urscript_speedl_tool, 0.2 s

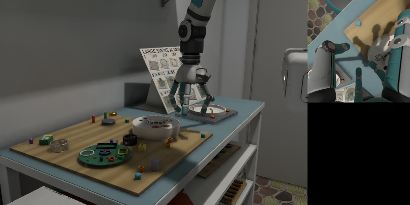R 122 242 928, 0 100 0, -84 0 53, 65, tips 0 -49 147, 113 -37 129, 21 30 147, -21 29 147, -113 -37 129. Base. Camera 326, 0 23 97, 100 0 0

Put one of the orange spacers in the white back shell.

speedl(in_tool([0.153, -0.021, -0.001, -0.03, 0.01, 0.16]), a=5)
rq_move(184)
set_thumb([0.000, 0.033, 0.000])
set_index([0.000, 0.000, 0.000])
set_middle([-0.020, -0.028, 0.000])
set_ring([0.020, -0.028, 0.001])
set_little([0.000, 0.000, 0.000])
set_base([0.000, 0.000, 0.00])
